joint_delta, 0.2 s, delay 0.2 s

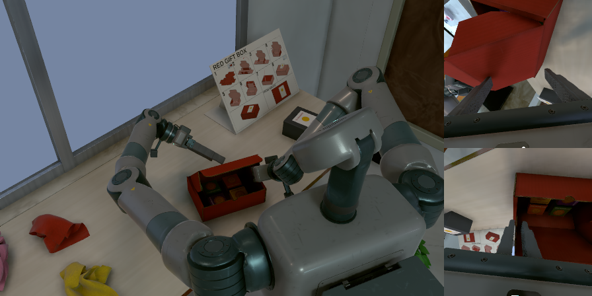R joints 92 25 -123 133 -152 88 126, 573 -105 125, 71 -1 -71, 6 100 5, 16. L joints 70 17 -72 47 -54 89 -49, 673 13 140, -42 -74 -53, 79 -1 -61, 122. Torso joints 795. Base. Camera -373 414 1233, 68 -28 -68, -38 -93 0

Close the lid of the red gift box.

R504499506515508515506500 L495504499513495487499499 B500500500
